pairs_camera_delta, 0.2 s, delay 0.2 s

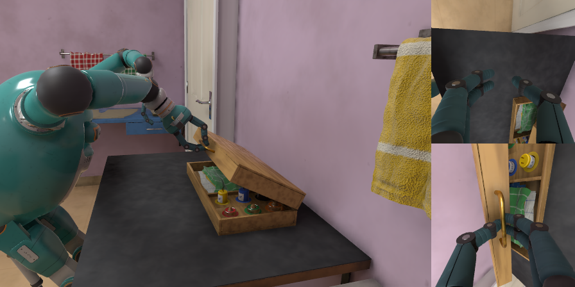R -39 2 919, 67 65 35, -70 72 1, 0, tips 0 -8 145, 12 7 145, -12 7 145. L -257 -103 1302, 18 94 30, 96 -23 17, 29, tips 0 24 145, 12 -23 146, -12 -23 146. Base. Camera 413, 2 -97 -25

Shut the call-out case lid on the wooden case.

R: position x=-19 y=+26 z=+4 rotation rx=+0.0 ry=-0.1 rz=+0.1 thumb thumb_x=+0 thumb_y=+12 thumb_z=-6 index index_x=+0 index_y=-11 index_z=-5 middle middle_x=+0 middle_y=-11 middle_z=-5 | L: position x=-1 y=+0 z=+0 rotation rx=+0.0 ry=+0.0 rz=-0.1 grip=-1 thumb thumb_x=+0 thumb_y=+0 thumb_z=+0 index index_x=+0 index_y=+0 index_z=+0 middle middle_x=+0 middle_y=+0 middle_z=+0 | base forward=+0 left=+0 turn_left=+0.0
